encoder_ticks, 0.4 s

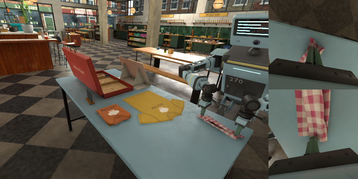R joints 105 27 -89 98 76 -85 -20, 500 -97 13, 0 1 -100, 100 1 0, 0. L joints 112 30 -95 91 -98 81 -27, 540 138 25, 1 0 -100, 100 1 1, 3. Torso joints 361. Base. Camera 1462 234 588, -59 -69 -41, -77 64 4
3245,2358,1035,3159,2909,1076,1826,0,3324,2389,964,3087,936,2966,1739,3,361,0,0,2048

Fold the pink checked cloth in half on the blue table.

3238,2364,1032,3184,2901,1076,1846,0,3324,2389,964,3086,936,2966,1739,0,361,0,0,2048
